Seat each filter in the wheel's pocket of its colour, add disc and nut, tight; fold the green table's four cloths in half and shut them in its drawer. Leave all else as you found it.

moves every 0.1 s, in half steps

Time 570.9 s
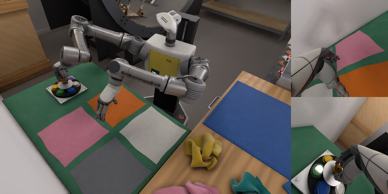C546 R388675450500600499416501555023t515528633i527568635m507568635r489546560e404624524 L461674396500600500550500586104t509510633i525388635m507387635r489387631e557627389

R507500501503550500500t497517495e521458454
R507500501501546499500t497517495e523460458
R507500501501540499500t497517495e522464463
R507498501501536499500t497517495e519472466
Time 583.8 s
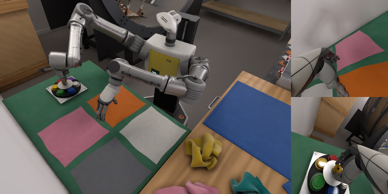C546 R388675450500600500461500592023t515528634i527568635m506567636r489547560e416603511 L461674396500600500550500586104t509510633i525388635m507387635r489387631e557627389

R506498500500510500500t499518495
R506498500500506500500t499518495e507498484
Rt499518495
Rt499519495i498489497
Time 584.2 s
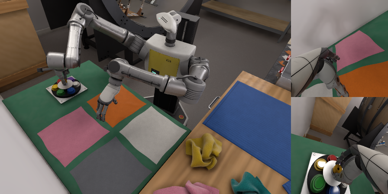C546 R389675451500600500467500594023t515528634i526568635m506567636r489547560e417603509 L461674396500600500550500586104t509510633i525388635m507387635r489387631e557627389

Rt499519495
Rt499519495
Rt499519495
Rt499519495
Rt499509498i499494498m500494498
Rt500501500i500500501m500499500
Rt500499500i500501500m500501500
hold
Rt500499499i500500499m500500499
Rt500499500i500500499m500501500
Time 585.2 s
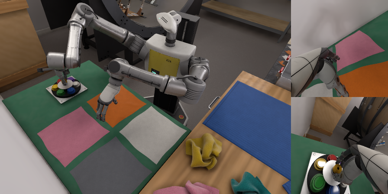C546 R389675450500600500466500594027t515526634i527571636m507569636r489547560e417603509 L461674396500600500550500586104t509510633i525388635m507387635r489387631e557627389

Rt499495500i499504500m500505500
Rt499494500i499510499m500511499r500498505
R503498500t499497500m500509499
Ri500504500m500504500r500499506
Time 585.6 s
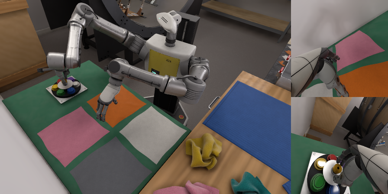C546 R389676450500600500466500594041t514521634i526579635m507579635r489545564e417603509 L461674396500600500550500586104t509510633i525388635m507387635r489387631e557627389

R503498500500496500500t500502500r500499506
R503496500500492500500i500498500r500499505
R503496503500482500500r500499504
R503498503500472500500i500499500r500499502
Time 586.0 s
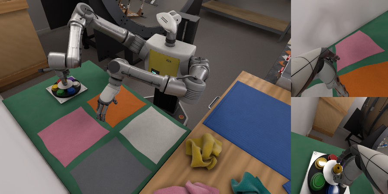C546 R389675450500600500463500593040t514523634i526578635m507579636r489544570e417603510 L461674396500600500550500586104t509510633i525388635m507387635r489387631e556627389

R501498501500460500500
R503498500499450501500
R503496500499438501500
R501496501500426500500
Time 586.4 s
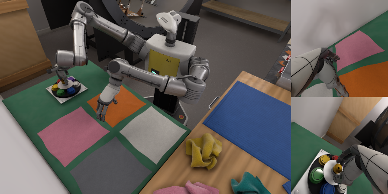C546 R389676450500600500431500573039t514523634i526578635m507579636r489543571e415603518 L461674396500600500550500586104t509510633i525388635m507387635r489387631e556627389

R501498501500416500500e485512568
R501498501499410501500
R504498501497408500500
R504498501499406499500
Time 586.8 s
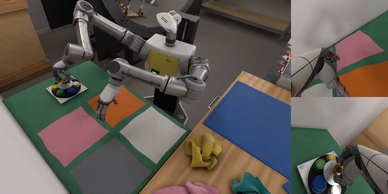C546 R389675450500600500402500518039t514523634i526578635m507579636r489543571e412607534 L461674396500600500550500586104t509510633i525388635m506387635r489387631e556627389

R501498501499406499500e488538588
R501498501497406500500
R503498500497406500500
R501498501497406500500
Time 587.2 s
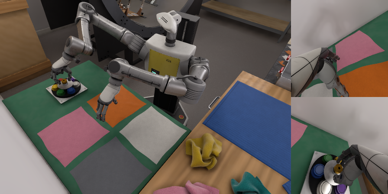C546 R389676450500600501412500453039t514523634i526578635m507579636r489543571e409616552 L461674396500600500550500586104t509510633i525388635m507387635r489387631e557627389

R501498501499406499500
R501498501499406499500
R501496501497408497500
R501496501497408497500e502498504
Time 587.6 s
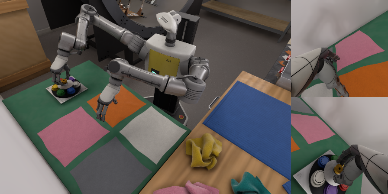C546 R389676450500600501460501408039t514523634i526578635m507579636r489543571e410621561 L461674396500600500550500586104t509510633i525388635m507387635r489387631e557627389

R501496501499406499500
R500496500499406499500
R501498499500406497500
R504496498500406497500
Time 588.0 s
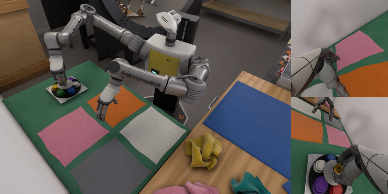C546 R389676450499600501526501403039t514523634i526578635m507579636r489543571e409619556 L461674396500600500550500586104t509510633i525388635m507387635r489387631e557627389

R504494498500408497500e486490415
R504494498500412497500
R504496498500420497500
R506498500503430497500
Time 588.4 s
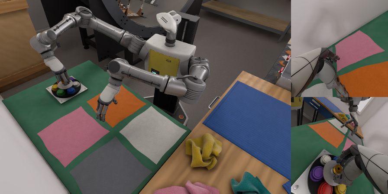C546 R389675450499600499573500432039t514523634i526578635m507579636r489543571e406619541 L461674396500600500550500586104t509510633i525388635m507387635r489387631e557627389

R504498501503440497500e494502425
R503496500501452499500
R503498500501464499500
R504498501503476500500
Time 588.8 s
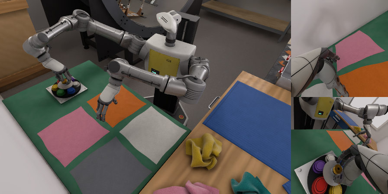C546 R389675450500600499594500466039t514523634i526578635m507579636r489543571e405619530 L461674396500600500550500586104t509510633i525388635m507387635r489387631e557627389

R504498501503488500500
R503498500500496500500
R503498500
hold
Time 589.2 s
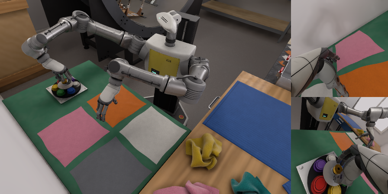C546 R389676450500600500596500473039t514523634i526578635m507579636r489543571e405620528 L461674396500600500550500586104t509510633i525388635m507387635r489387631e557627389

hold
Rt500502501i500497500m500496500
Rt501504501i500495500m500495500
Rt501504500i500495500m500495500
Rt501506500i500495500m500494500
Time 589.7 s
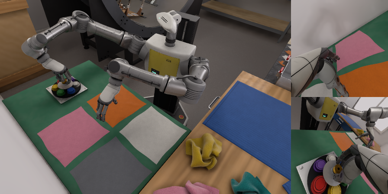C546 R389676450500600500596500473031t514526634i526573635m507573636r489543571e405620528 L461674396500600500550500586104t509510633i525388635m507387635r489387631e557627389

Rt500501500i500495500m500495500
Ri500495500m500494500
Ri500495500m500494500
Rt501506499i500499500m500498499
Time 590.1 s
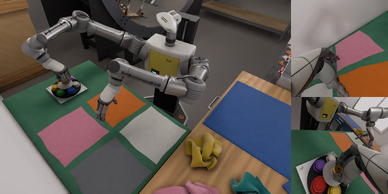C546 R389675450500600500596500473027t514525635i526568636m507568636r489543571e405620528 L461674396500600500550500586104t509510633i525388635m507387635r489387631e557627389

Rt502515496i499496498m500496497r500500498
Rt502522494i498493497m500493496r500500497
Rt502523494i498491497m500491496r500500497
Rt502521494i499490497r500500497
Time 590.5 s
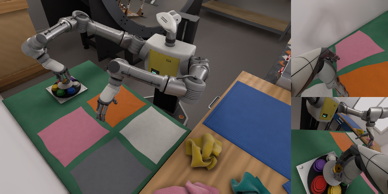C546 R389676450500600500596500473024t515528634i525569635m507568635r489543568e405620528 L461674396500600500550500586104t509510633i525388635m507387635r489387631e557627389

Rt502521494i499490497r500500497
Rt502521494r500500497
Rt502521494r500500497
Rt502521494r500501497
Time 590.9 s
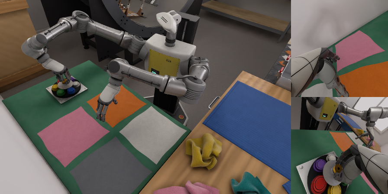C546 R389676450500600500596500473024t515528634i526569635m507568635r489543564e405620528 L461674396500600500550500586104t509510633i525388635m507387635r489387631e557627389

R504496501500504500500t502521494r500501497
R504496501500508500500t502521494
R506496503500512500500t502521494r500501498
R504496501500518500500t502521494
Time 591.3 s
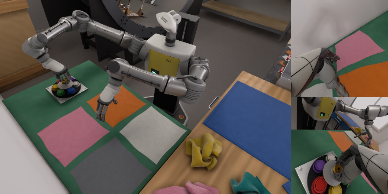C546 R389676450500600500595500469024t515528634i526568635m507568635r489545562e405620529 L461674396500600500550500586104t509510633i525388635m507387635r489387631e557627389

R504496501500524500500t502521494r500501499
R504496501500528500500t502521494r499502499e503494520
R504496501500534500500t502521494
R504496501500540500500t502521494
